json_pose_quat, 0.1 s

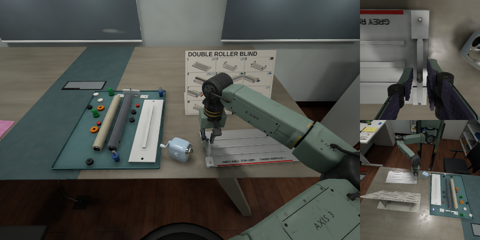R 669 -94 811, 0 0 -100, -11 99 0, 20. Base. Head 2 45. Camera 238 2 1344, 71 2 -70, 3 -100 0
{"arm": {"position": [0.669, -0.094, 0.811], "rotation": [0.003, -0.055, 0.998, 0.001], "gripper": 0.020}, "base": [0.000, 0.000, 0.000], "head": [0.031, 0.780]}

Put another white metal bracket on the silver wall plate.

{"arm": {"position": [0.673, -0.086, 0.840], "rotation": [0.003, -0.038, 0.999, 0.001], "gripper": 0.016}, "head": [0.033, 0.781]}
